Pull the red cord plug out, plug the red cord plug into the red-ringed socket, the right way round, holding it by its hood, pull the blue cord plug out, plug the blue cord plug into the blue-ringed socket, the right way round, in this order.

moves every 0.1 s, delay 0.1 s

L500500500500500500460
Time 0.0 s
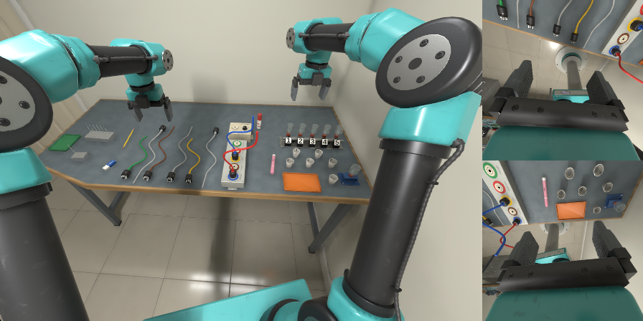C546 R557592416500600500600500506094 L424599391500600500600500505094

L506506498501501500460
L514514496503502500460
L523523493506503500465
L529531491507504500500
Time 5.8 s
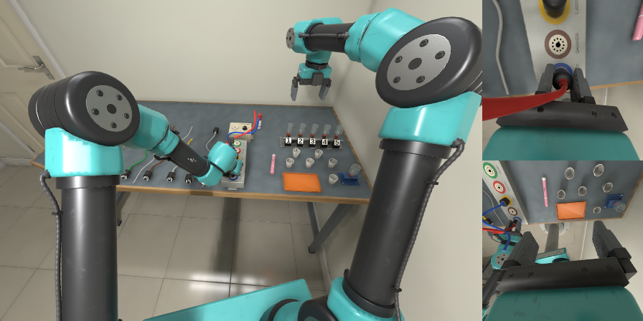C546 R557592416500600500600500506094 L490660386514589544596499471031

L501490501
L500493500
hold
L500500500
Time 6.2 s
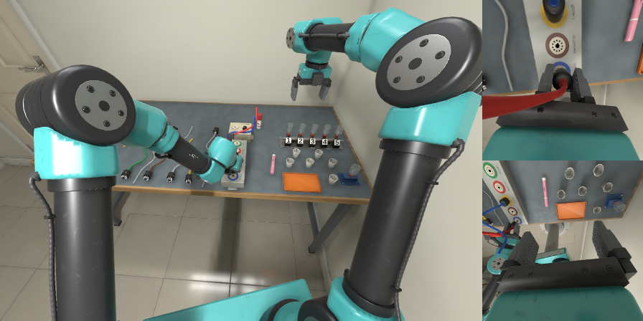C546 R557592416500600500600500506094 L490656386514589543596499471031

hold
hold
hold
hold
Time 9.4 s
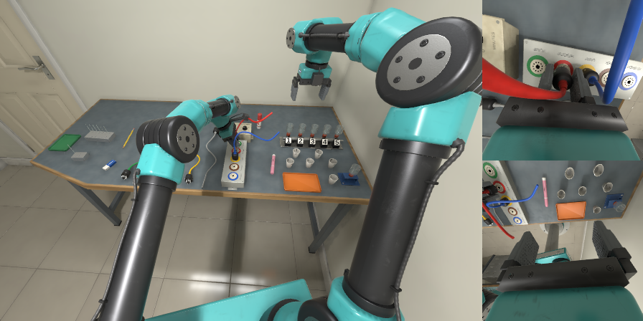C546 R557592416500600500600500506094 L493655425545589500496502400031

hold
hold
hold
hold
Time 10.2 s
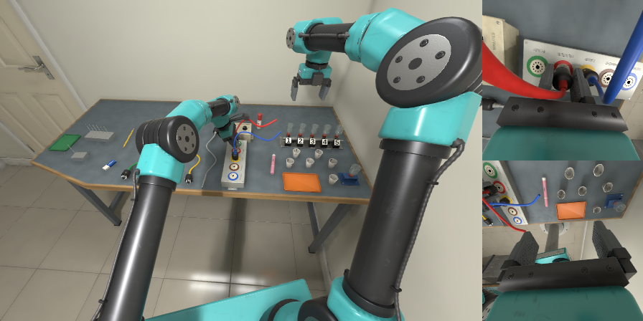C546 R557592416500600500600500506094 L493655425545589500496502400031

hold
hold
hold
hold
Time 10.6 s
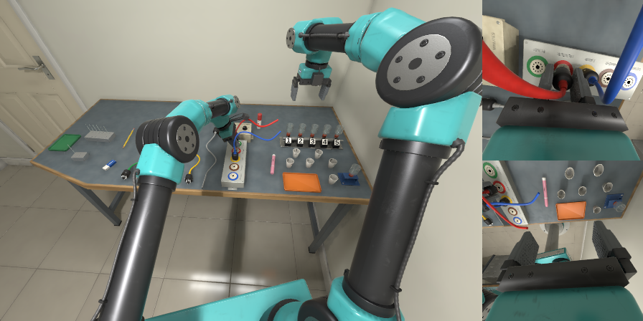C546 R557592416500600500600500506094 L493655425545589500496502400031

hold
hold
hold
hold
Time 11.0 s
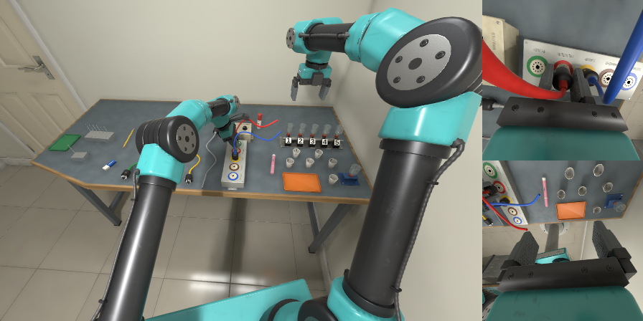C546 R557592416500600500600500506094 L493655425545589500496502400031

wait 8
L501505498498499508500
L501510496498499514500
L502511497499500511500
L500509499
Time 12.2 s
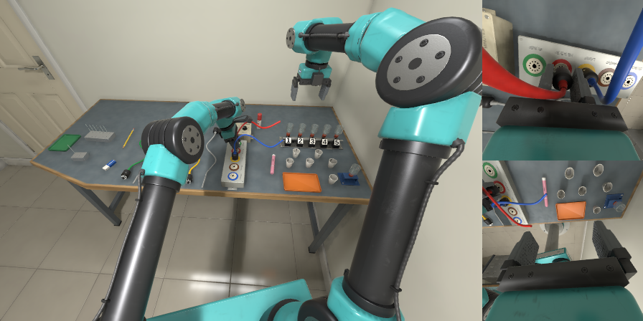C546 R557592416500600500600500506094 L493658424534594498497499400031

hold
hold
L500502500500500501500
hold
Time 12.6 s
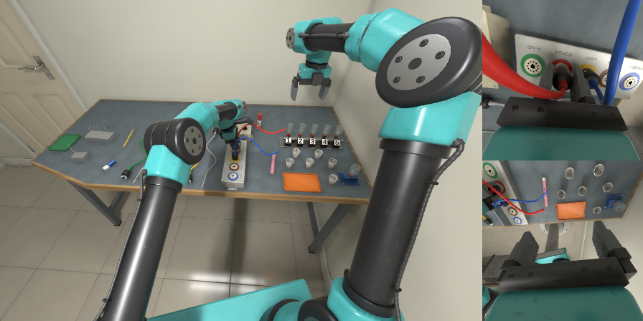C546 R557592416500600500600500506094 L493659424533594498497499400031

hold
hold
hold
hold
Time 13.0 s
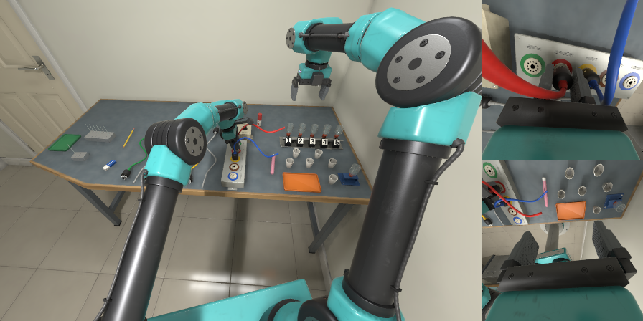C546 R557592416500600500600500506094 L493659424532595498497499400031

hold
hold
hold
hold
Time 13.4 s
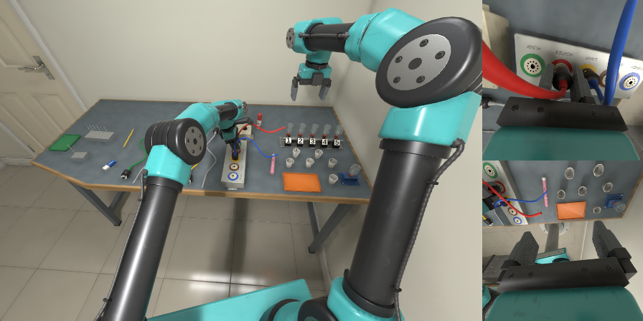C546 R557592416500600500600500506094 L493659424532595498497499400031

hold
hold
hold
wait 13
L500502501501500499500
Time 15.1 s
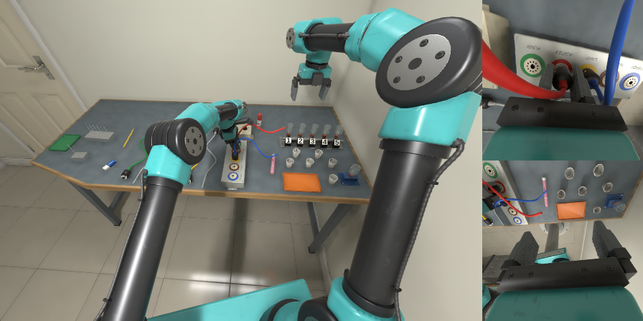C546 R557592416500600500600500506094 L493659424532595498497499400031

L501503501
L500504500
L500505500501500500500
L500506500
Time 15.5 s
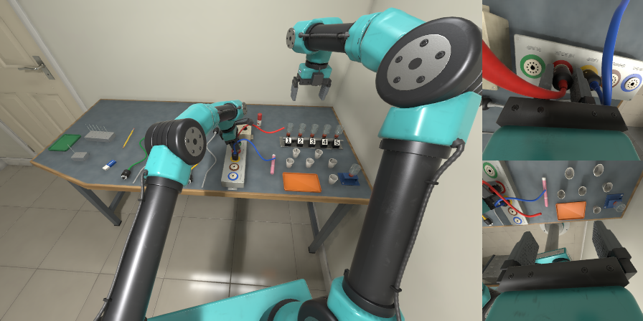C546 R557592416500600500600500506094 L493660424533594498497499400031

L500506500
L500505500
hold
hold
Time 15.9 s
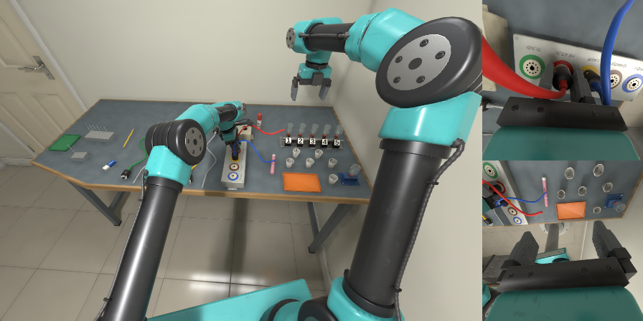C546 R557592416500600500600500506094 L493661424533594498497499400031

L500509500
L501514500
L501516500
L501517500
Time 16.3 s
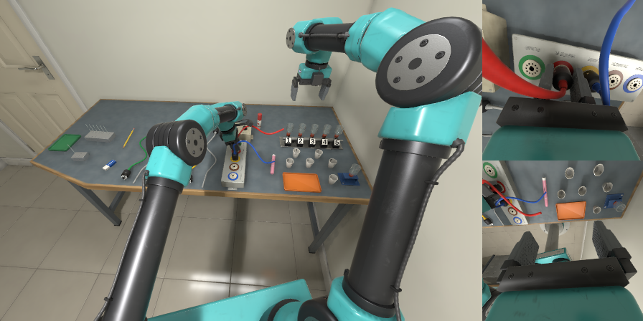C546 R557592416500600500600500506094 L493662424533594497497498400031

L500517500
hold
L500510500
L500504500
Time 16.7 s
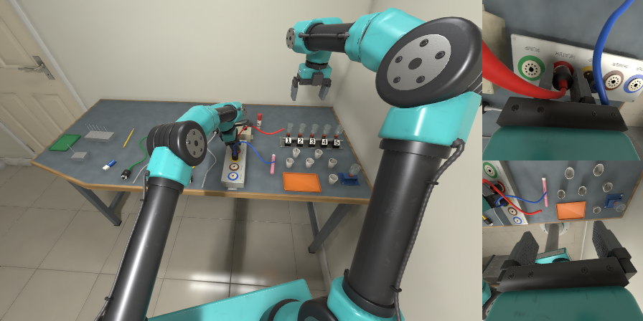C546 R557592416500600500600500506094 L493662424534594497497498400031

L500503500
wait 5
L500501501
L500501501502499500511
hold
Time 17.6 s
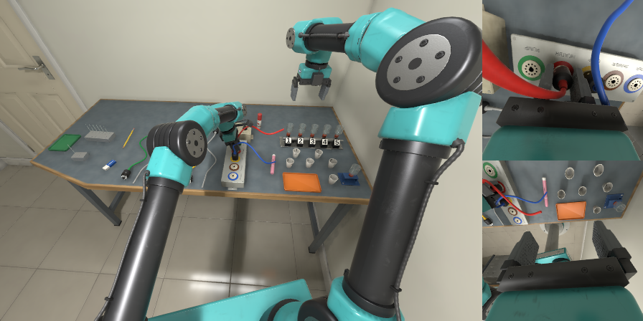C546 R557592416500600500600500506094 L493662424533594497497498400031

hold
hold
R500500500
L502501499501502497500
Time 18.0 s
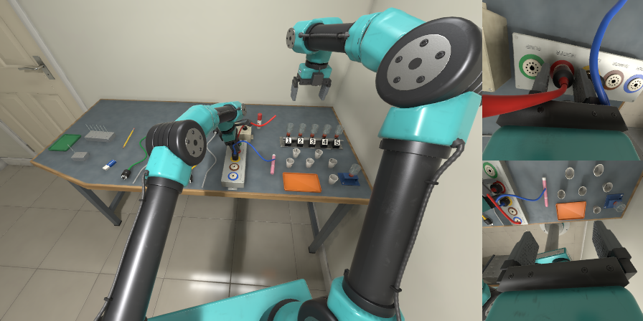C546 R557592416500600500600500506094 L493662425534594498497499400042

L502500499501505493500
L501502500500506492500
L501503500500505493500
L501503499500503495500
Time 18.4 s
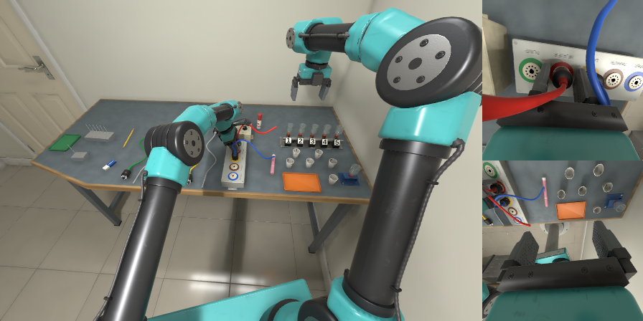C546 R557592416500600500600500506094 L493662424542591495491498400041

L501503499501502497500
hold
hold
hold
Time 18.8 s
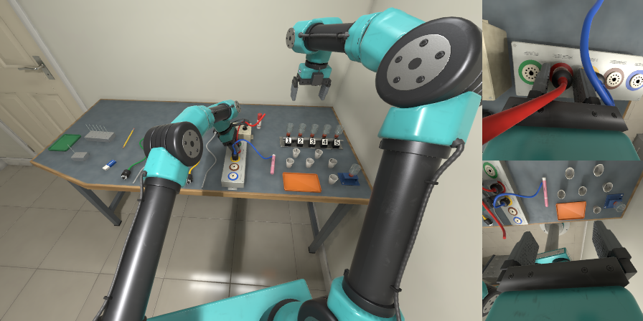C546 R557592416500600500600500506094 L493662424545589494489499401042

L500502500500500500460
L500502500500500500460
L501502500501500500460
L501501500
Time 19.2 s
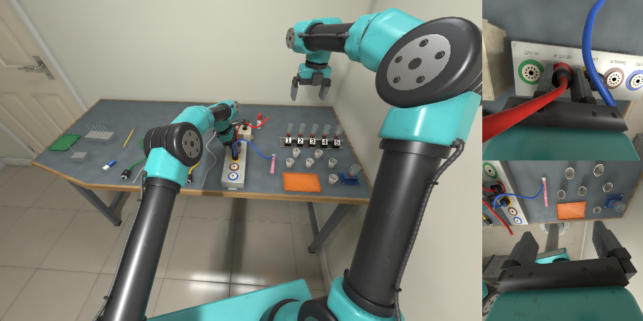C546 R557592416500600500600500506094 L493662424545589494489499401031

hold
hold
hold
hold
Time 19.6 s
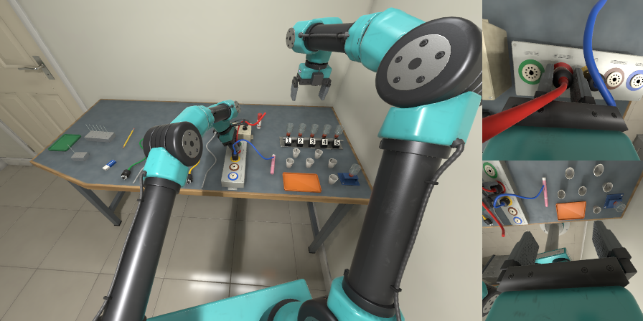C546 R557592416500600500600500506094 L493662424545589494489499401031

hold
hold
hold
hold
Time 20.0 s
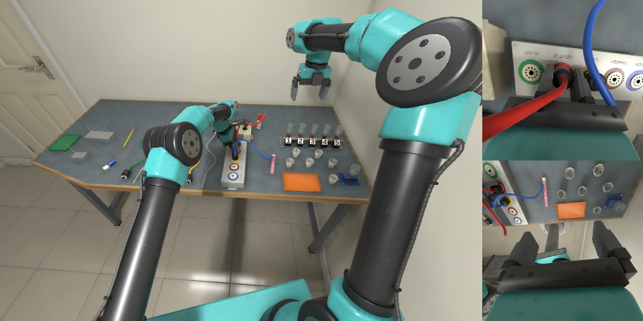C546 R557592416500600500600500506094 L493662424545589494489499401031

hold
L500504500500501499500
L500507500500501497500
L500511500
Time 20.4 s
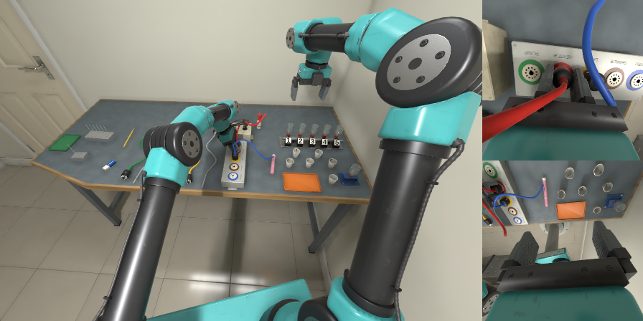C546 R557592416500600500600500506094 L493662424546588494489499401031

L501515500
L501516500
hold
L500508500
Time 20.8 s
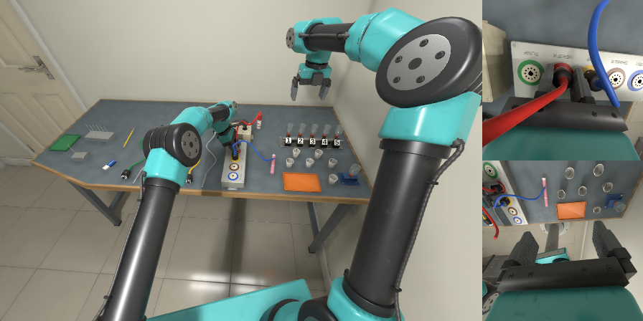C546 R557592416500600500600500506094 L493663424548587493488499401031

L500501500
L500500500
L500499500
hold
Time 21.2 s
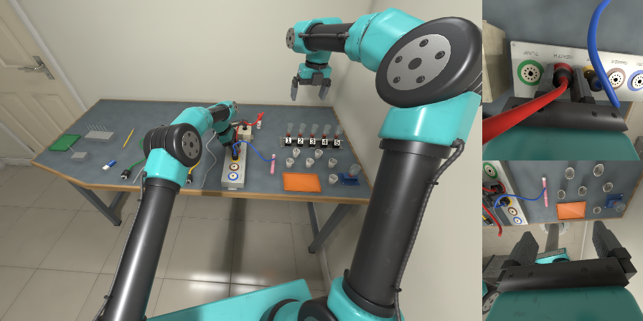C546 R557592416500600500600500506094 L493663424548587493488498401031

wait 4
L500504500
L501509500
L501513500
L501516500
